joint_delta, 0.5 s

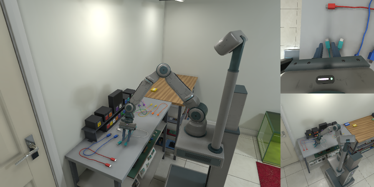R joints 10 42 37 110 13 28 -87, 508 257 47, -4 50 -87, 100 6 -1, 28. Torso joints 473. Base. Camera 65 1116 848, 33 -85 -42, -93 -36 0

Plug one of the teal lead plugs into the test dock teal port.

R499525499485481511477500 B500500500
